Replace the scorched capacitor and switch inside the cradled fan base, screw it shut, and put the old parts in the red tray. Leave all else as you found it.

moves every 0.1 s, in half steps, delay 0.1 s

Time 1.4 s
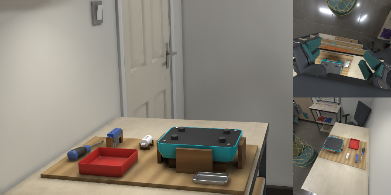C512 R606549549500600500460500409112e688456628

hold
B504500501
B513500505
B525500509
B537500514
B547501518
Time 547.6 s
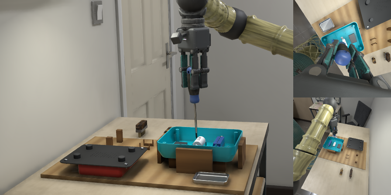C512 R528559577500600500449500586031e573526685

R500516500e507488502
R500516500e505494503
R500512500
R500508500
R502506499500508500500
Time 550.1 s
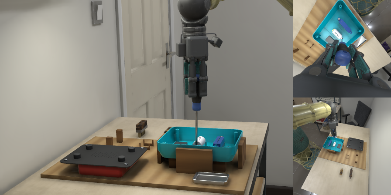C512 R528563577500600500505500400031e597479671

R499506498502620499500
R499504498502610499500e536444436
R498504501502598499500e525464454
R498504501500594500500e522468457
R499504503500600500500e529458440
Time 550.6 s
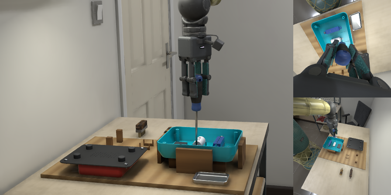C512 R528564576500600500416500445031e606465658

R500504500502606499500e536450421
R499504498504574499500
R500504500504530499500
R501504502502506499500
hold
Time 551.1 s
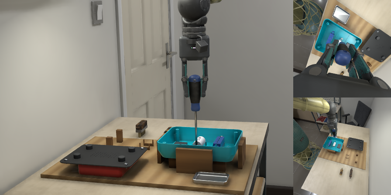C512 R528564576500600500401500511031e613456645

hold
R500494500
R500484500502494499500e502502508
R500482500500454500500e487520538
R500490500500408500500e467540567
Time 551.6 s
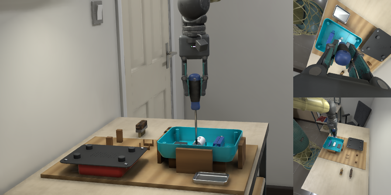C512 R528562576500600500401500510031e614456645

R498498501500386500500e456554577
R498498501500384500500e454558574
R500496500500382500500e456562567
R502496499500382500500e458562560
R500500500500386500500
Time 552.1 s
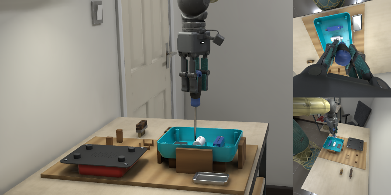C512 R528560577499600500429500429031e603470664

R499500498500386500500e462558544
R501498497502388499500e460560540
R500498500502388499500
R500498500500386500500e468556531
R501498497500388500500e467558529
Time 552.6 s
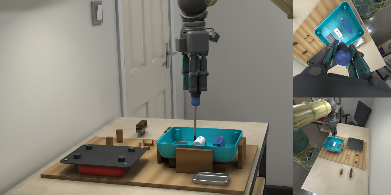C512 R528560577499600500539501408031e593485675

R500498500500390500500
R500498500500392500500e473552519
R501498497500392500500
R499500498500392500500e473550513
R499498498500392500500e473550513
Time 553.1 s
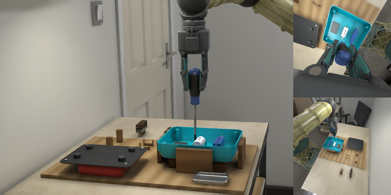C512 R528559577500600500599500487031e586499682

R500498500500394500500
R500498500500394500500e478544509
R502496499500392500500e477546507
R500498500501392502500e478544505
R499498498501392502500
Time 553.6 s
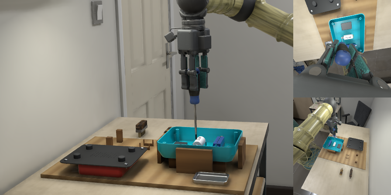C512 R528559577500600500563500577031e579512685

R499498498500392500500e480542502
R500498500500394500500e479544500
R500500500500394500500e481542500
R502498499500414500500
R499498498500456500500
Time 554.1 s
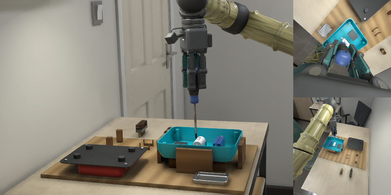C512 R528558577500600500467500595031e574523685

R499498498
hold
hold
R500508500
R500516500e496512501
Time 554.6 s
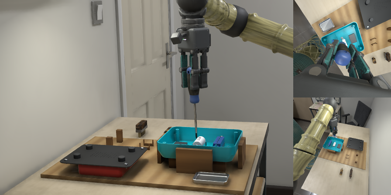C512 R528558577500600500450500587031e573525685

R500518500e494516502
R500518500
R502516499
R502512499
R500508500
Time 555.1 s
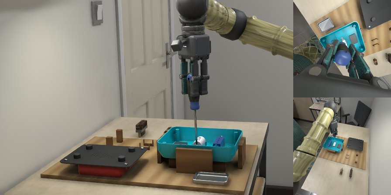C512 R528563577500600500450500587031e573528686

R499506498500506500500
R500506500500544500500e504490501
R500506500500584500500
R500506500499604498500e515468501
R502506499499608498500e515468500
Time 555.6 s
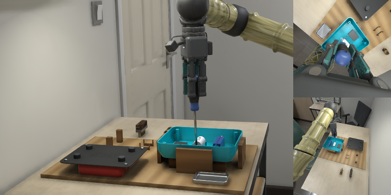C512 R528564577499600500480500598031e574524686

R502506499499610498500e516464499
R502506499500608500500e518462498
R502506499500610500500
R501506497499608498500e519460494
R501506497499610498500e517462494
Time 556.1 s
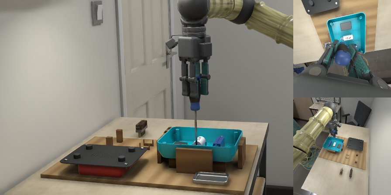C512 R528564577500600500579500561031e579513686

R501506497500610500500e518460492
R501506497500608500500
R499506498500608500500e523454486
R499506498500610500500
R499506498500610500500e523452480
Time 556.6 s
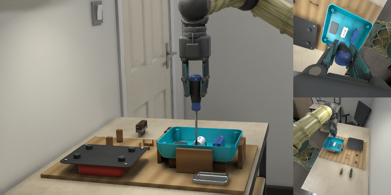C512 R529564577500600500594500465031e585502683

R501506497502608499500
R499506498499610498500e523450474
R499506498499612498500e525450473
R499506498499612498500e525448467
R499506498499614498500e528446462
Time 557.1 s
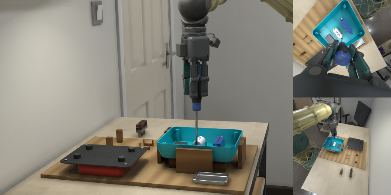C512 R528564577499600500518500402031e592488677

R499506496502614499500e530444457
R499506498500616500500
R499506498500620500500e537440446
R500506500500620500500
R498506501500620500500e539440433
